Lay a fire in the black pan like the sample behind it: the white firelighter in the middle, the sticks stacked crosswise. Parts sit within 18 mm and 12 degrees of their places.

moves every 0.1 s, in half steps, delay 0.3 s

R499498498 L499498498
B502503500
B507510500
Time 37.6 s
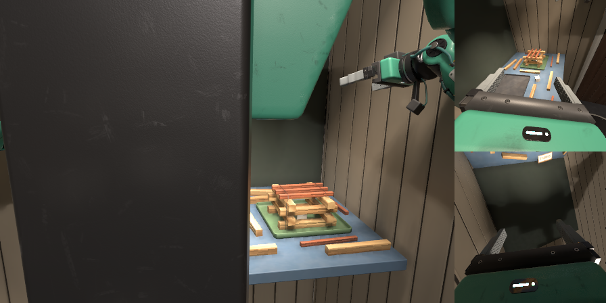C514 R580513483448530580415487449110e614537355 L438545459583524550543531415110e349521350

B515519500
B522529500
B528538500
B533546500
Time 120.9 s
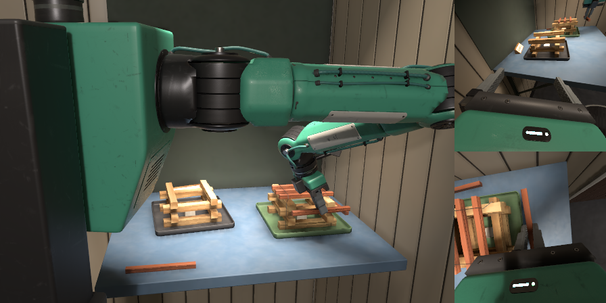C514 R563598486540591510521501402012e595513412 L383596508583524550543531415110e294573398

R392474536504498501500
R392484536
R390490537502500501500e446498621
R390494537502498501500e438498615
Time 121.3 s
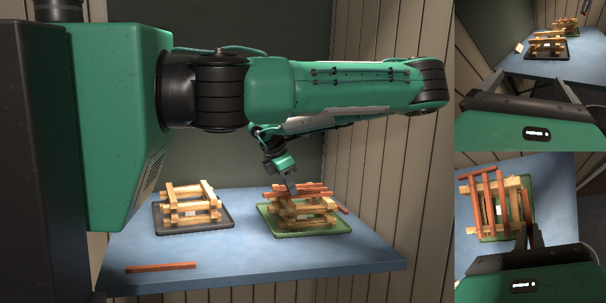C514 R543589494540591512522503403012e592511430 L383596508583524550543531415110e294573398

R390496537504498501500e431500610
R390500537
R392502536502498501500
R392504536502498501500
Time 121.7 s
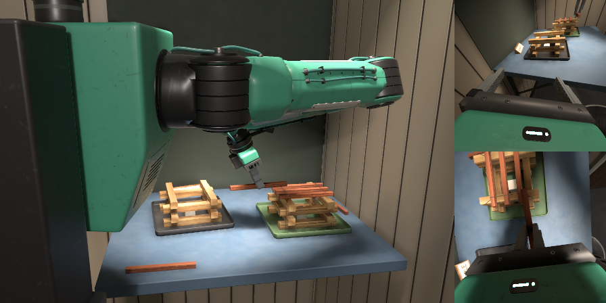C514 R520587502540590514523505403012e581510454 L383596508583524550543531415110e294573398

R392504536504498501500
R392508538
R394512538505498503500
R405518531
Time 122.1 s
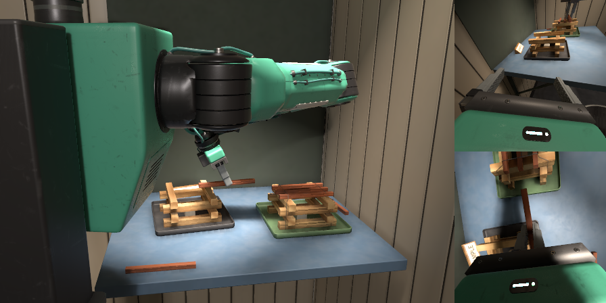C514 R498588510540590516524507403012e564512474 L383596508583524550543531415110e294573398

R422522526
R452532515
R481538505502500501500e474516511
R500532500e490514503
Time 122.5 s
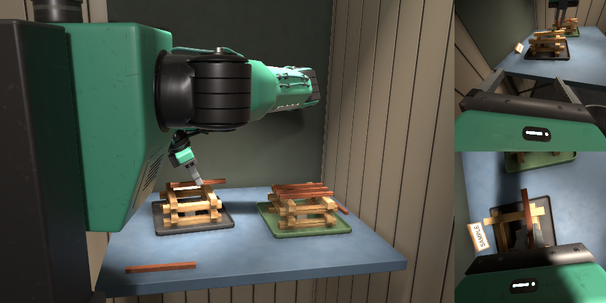C514 R476591517539590518524509403012e545517488 L383596508583524550543531415110e294573398

R502520499e496508501
R503510497e498504501
R501502498e498502501
Re500502500
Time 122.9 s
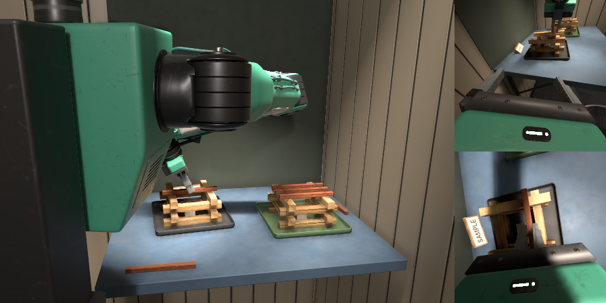C514 R472598519539590519524510404012e538520492 L383596508583524550543531415110e294573398

hold
hold
R501500498
R501502498500500500514
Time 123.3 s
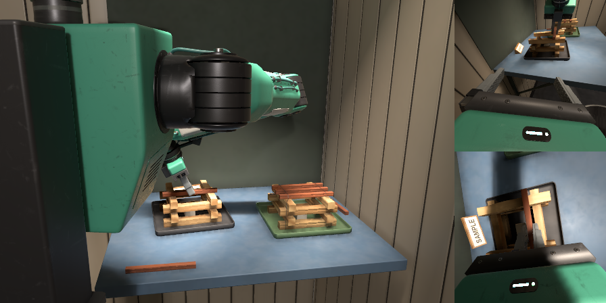C514 R472599519539590519524510404012e538521492 L383596508583524550543531415110e294573398

hold
hold
hold
R501496498
R499480496
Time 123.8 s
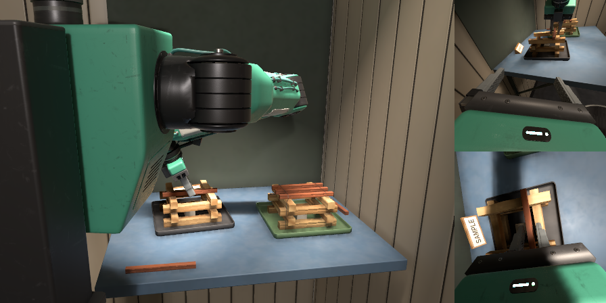C514 R472599519539590519524510404026e538521492 L383596508583524550543531415110e294573398

R493462491
R486450473498500501500
R479452448497502503503
R474470422497504503500
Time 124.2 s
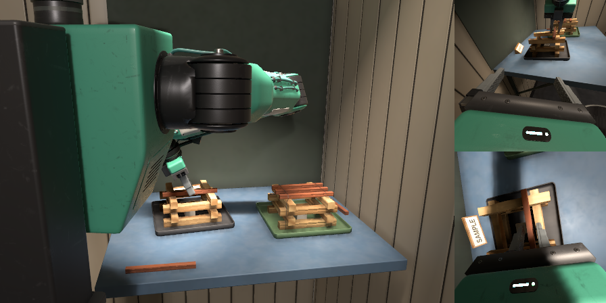C514 R471597518539590519524510404026e538521492 L383596508583524550543531415110e294573398

R475490403495504504500
R475508395495504504500e479508508
R476518392495504505500e474496511
R477524394495504505500e470512510
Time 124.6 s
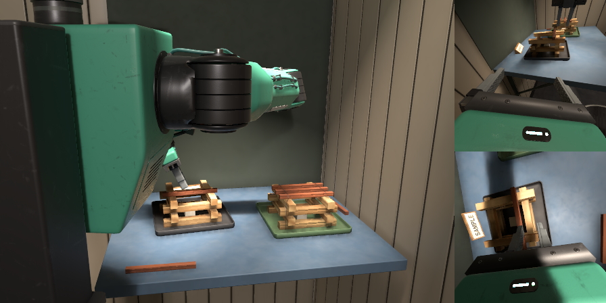C514 R467589507538591517523509403029e537518492 L383596508583524550543531415110e294573398

R479528394493504504500e471534508
R479530396493504504500
R482534397495504504500
R484540398495504504500
